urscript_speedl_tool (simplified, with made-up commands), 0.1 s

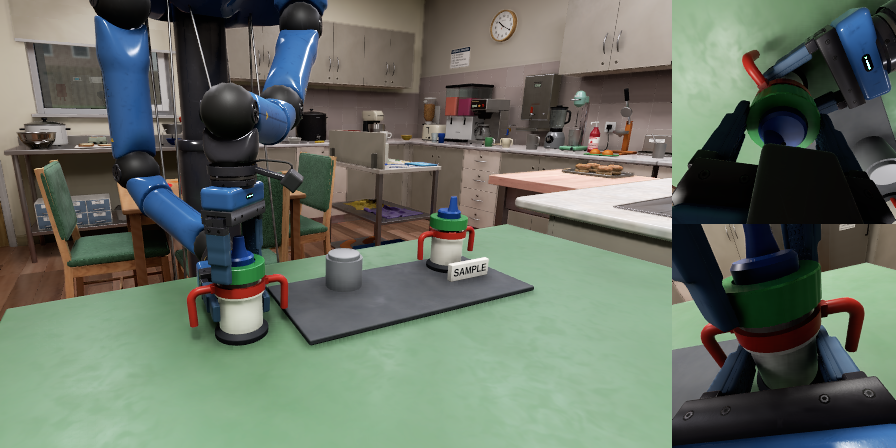R -145 280 575, 44 14 -89, -90 0 -44, 65. L -146 214 574, 0 100 0, 31 0 95, 77. Camera 326, 0 25 97, 100 -1 0

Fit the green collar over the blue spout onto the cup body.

right: speedl(in_tool([0.000, 0.000, 0.000, 0.00, 0.00, 0.00]), a=5)
right: rq_move(100)
left: speedl(in_tool([0.001, 0.002, 0.004, 0.00, -0.01, 2.05]), a=5)
left: rq_move(63)
